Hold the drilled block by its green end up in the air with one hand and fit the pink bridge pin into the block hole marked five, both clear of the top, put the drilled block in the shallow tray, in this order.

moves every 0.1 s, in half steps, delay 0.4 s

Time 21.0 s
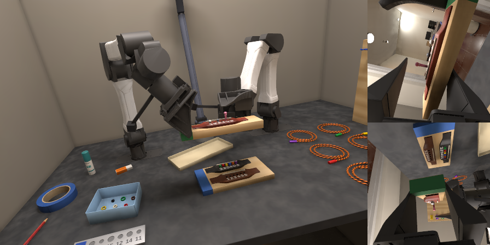C520 R494557374559580507488501599054 L520549376497495400491599495075

L490504493503502500460
L491504492503502500460
L491504492503502500460
L491502492501502502460
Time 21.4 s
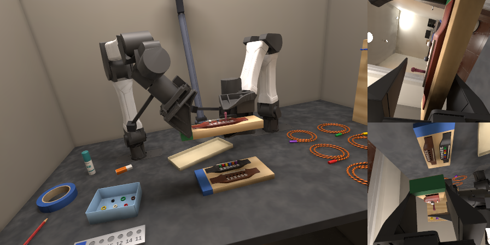C520 R494557374559580507488501599054 L520550372498496400491600496075

L492490493498502504463
hold
hold
hold
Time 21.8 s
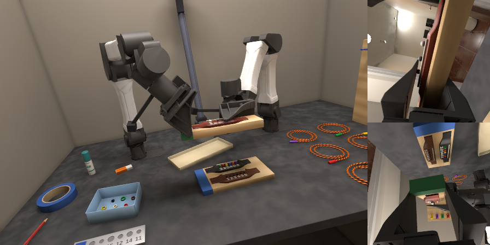C520 R494557374560580507488501599054 L520552372498498400493600498037

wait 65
L491490494498502504529
hold
hold
hold
L492492496
L501496514498500501500
L510502540500496497500
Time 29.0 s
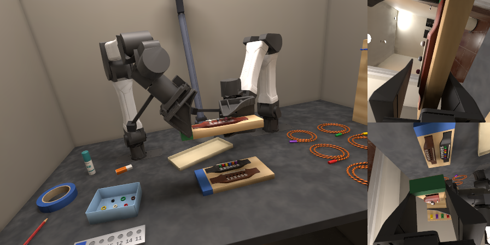C520 R494557374560580507488501599054 L520552372498498400493600498066

L512520566506498485500
L511542589511502472500
L519554586516506458500
L531568572521508447503
L546580558525508439500
L554584549527510435503
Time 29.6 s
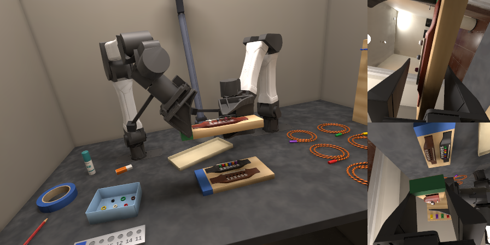C520 R494557374560580507488501599054 L519553375497499400494600499066

L563570545527512435500
L575552544525514434503
R515490516496490488500 L585524541519514438500
R514498529492484486500 L591502535514512442500
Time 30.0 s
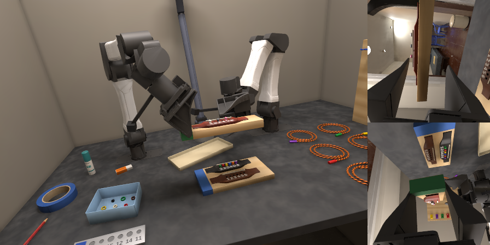C520 R494557374560580507488501599054 L521557387492505400508600505069

R513512550488476481500 L590508530513510440500
R511522572486468478500 L581522525515510434500
R509524586483462473500 L573530521518512430500
R510528590481458472500 L565528517518514430500
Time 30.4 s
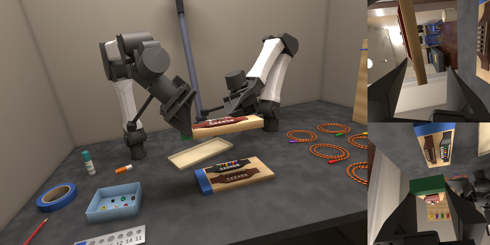C520 R494557374560580507488501599054 L530558392491513401528595510075

R507536597481458472500 L562520516516516431500
R505544601487460475500 L560514517515518434500
R504548599488464477500 L559514519518518434500
R505548594492470479500 L559512519518520434500
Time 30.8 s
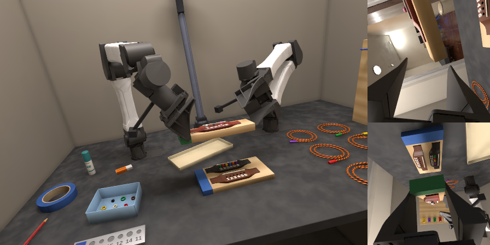C520 R492564383559580513479500598054 L543557395494517402548587512075

R505546584494476479500 L559514516519522436500
R503544575497480482500 L561516515521524434500
R503540568501484484500 L561518515522526436500
R501534562503488488500 L558520514525528437500
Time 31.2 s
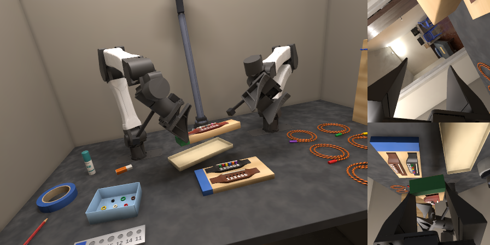C520 R488573400559578521463503593054 L553558395497524403570570515075

R505520546503490488500 L560520513525530439500
R511506529503494488500 L560518510526530441500
R518494514 L565516507525528444500
L568508504523524448500
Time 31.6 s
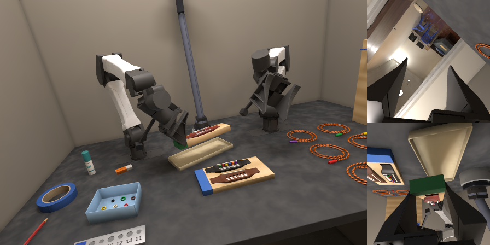C520 R485583412557577527454503589054 L563560396501533405587547517075

L568504501519516456500
L568498501515508464500
L551494502511506474500
hold
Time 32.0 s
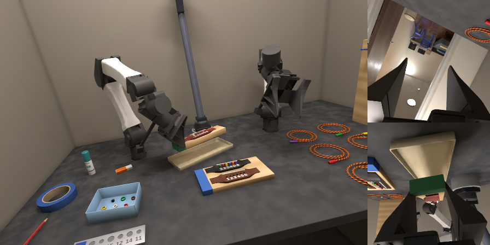C520 R483587418556577530451501587054 L573562396504542409596522515075

hold
hold
R517506502504500489500 L498492501502506496500
R513524498506500491500 L498492501
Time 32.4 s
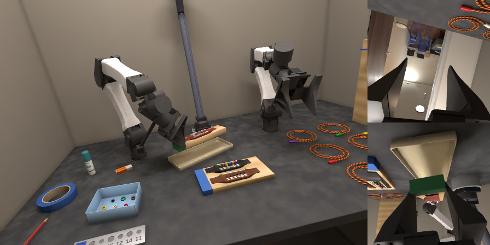C520 R483587418556577530451501587054 L585564396512547413599503515075

R510540493507500492500
R507552490506500495500
R510552487
R516544485
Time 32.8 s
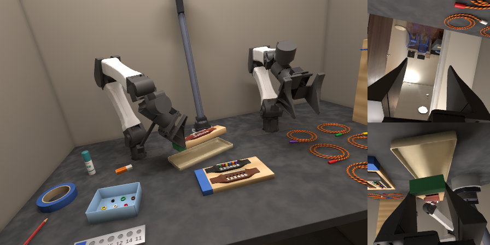C520 R483587418556577530451502587054 L586563396512548413599500514075

R516538488
R516536491498498487500
R513532498499498488500
R510528503503498490500
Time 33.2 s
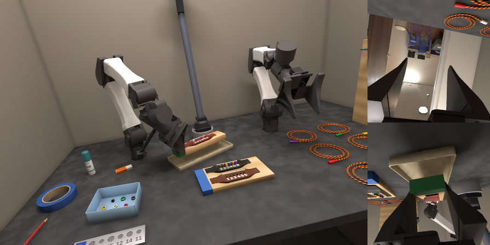C520 R482593417554578532453496588054 L586563396512548413599500513075

R508524507504498492500
R506518508505498494500
R504520509
R504520509504498495513
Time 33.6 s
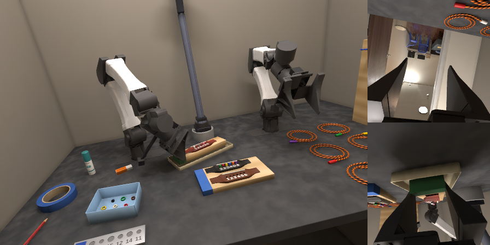C520 R481599416554578532452497588054 L586563396512548413599500513075

hold
R504518509504498495500
hold
hold
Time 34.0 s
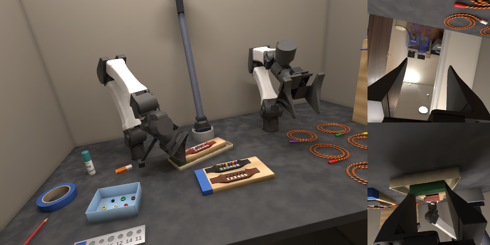C520 R481601417554577533453496588054 L586563396512548413599500513075

hold
hold
hold
R499486508504500499500
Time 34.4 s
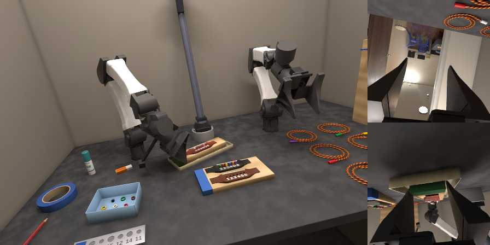C520 R481602417554577533453495588066 L586563396512548413599500513075

R494462515508500504500
R489430516512502509500
R484402512513504510503
R482390493512510509500
R476394481514518509500
R468404457514528509500
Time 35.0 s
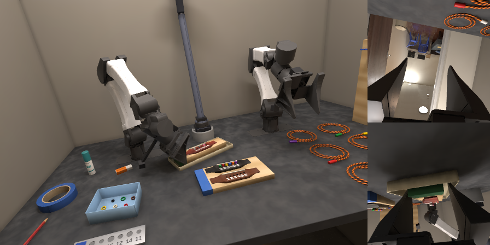C520 R480601418553577535453494588067 L586563396512548413599500513075

R468408434512536506504
R475416416508536504500
R482424412504534502500
R488436420500528500500
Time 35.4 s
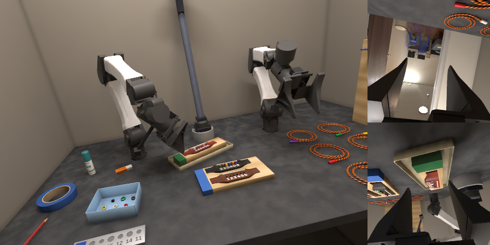C520 R480587414554578533458491590070 L586563396512548413599500513075

R492448429499522498500
R493464453499516498500
R495480476
hold
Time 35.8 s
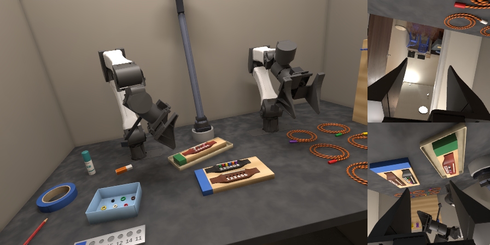C520 R477574401559578522476491597074 L586563396512548413599500513075

R498494501
hold
hold
hold
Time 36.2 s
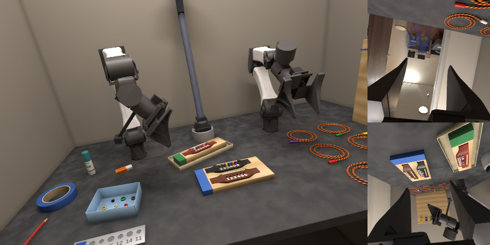C520 R476570393562577515483495598074 L586563396512548413599500513075

hold
hold
hold
hold
